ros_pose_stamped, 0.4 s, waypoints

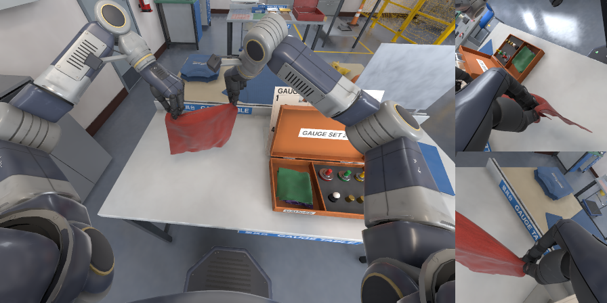R 577 31 285, 0 0 -100, 89 46 0, 0, tips 12 39 125, 19 51 126, 8 48 124, -10 43 56, -22 42 51. L 486 208 290, 0 0 -100, 35 94 0, 0, tips 13 -41 124, 20 -53 126, 6 -47 124, -10 -43 56, -22 -42 51. Base. Head 5 52. Camera 109 8 606, 61 5 -79, 9 -100 0
right_pose: {position: {x: 0.5772, y: 0.0311, z: 0.2851}, orientation: {x: 0.518, y: 0.856, z: -0.002, w: 0.000}}
right_gripper: {position: 0.0000}
right_thumb: {thumb_x: 0.0116, thumb_y: 0.0389, thumb_z: 0.1246}
right_index: {index_x: 0.0188, index_y: 0.0509, index_z: 0.1255}
right_middle: {middle_x: 0.0076, middle_y: 0.0483, middle_z: 0.1243}
right_ring: {ring_x: -0.0102, ring_y: 0.0434, ring_z: 0.0557}
right_little: {little_x: -0.0219, little_y: 0.0416, little_z: 0.0508}
left_pose: {position: {x: 0.4856, y: 0.2085, z: 0.2897}, orientation: {x: -0.179, y: -0.984, z: 0.000, w: 0.000}}
left_gripper: {position: 0.0000}
left_thumb: {thumb_x: 0.0128, thumb_y: -0.0415, thumb_z: 0.1241}
left_index: {index_x: 0.0196, index_y: -0.0528, index_z: 0.1262}
left_middle: {middle_x: 0.0059, middle_y: -0.0467, middle_z: 0.1238}
left_ring: {ring_x: -0.0104, ring_y: -0.0427, ring_z: 0.0559}
left_little: {little_x: -0.0218, little_y: -0.0417, little_z: 0.0506}
base: {forward: 0.0000, left: 0.0000, turn_left: 0.000}
head: {pan: 0.088, tilt: 0.908}

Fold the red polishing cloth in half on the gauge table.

right_pose: {position: {x: 0.5763, y: 0.0296, z: 0.2582}, orientation: {x: 0.518, y: 0.855, z: -0.002, w: 0.000}}
right_thumb: {thumb_x: 0.0180, thumb_y: 0.0674, thumb_z: 0.1121}
right_index: {index_x: 0.0191, index_y: 0.0350, index_z: 0.1189}
right_middle: {middle_x: 0.0050, middle_y: 0.0392, middle_z: 0.1191}
right_ring: {ring_x: -0.0103, ring_y: 0.0431, ring_z: 0.0557}
right_little: {little_x: -0.0212, little_y: 0.0409, little_z: 0.0515}
left_pose: {position: {x: 0.4846, y: 0.2090, z: 0.2619}, orientation: {x: -0.179, y: -0.984, z: -0.001, w: -0.004}}
left_thumb: {thumb_x: 0.0178, thumb_y: -0.0672, thumb_z: 0.1123}
left_index: {index_x: 0.0195, index_y: -0.0358, index_z: 0.1193}
left_middle: {middle_x: 0.0048, middle_y: -0.0371, middle_z: 0.1183}
left_ring: {ring_x: -0.0106, ring_y: -0.0430, ring_z: 0.0557}
left_little: {little_x: -0.0214, little_y: -0.0416, little_z: 0.0505}
base: {forward: -0.0001, left: 0.0001, turn_left: 0.000}
